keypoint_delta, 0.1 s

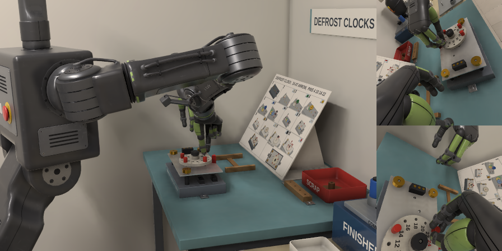R 35 409 1358, 2 100 3, 20 -3 98, 2, tips 14 37 124, 24 53 125, 6 55 125, -10 43 56, -22 42 51. L -8 383 1552, 1 100 1, -49 0 87, 47, tips 15 -16 124, 23 -78 126, 6 -78 125, -10 -41 66, -22 -39 60. Base. Camera 514, -1 24 97, 100 3 0

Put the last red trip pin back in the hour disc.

R500500500501499504500499496t501511496i498494497m500493496r500500500l501499501 L500500500498500504502500496t500500500i500500500m500500500r500500500l500500500 B500500500
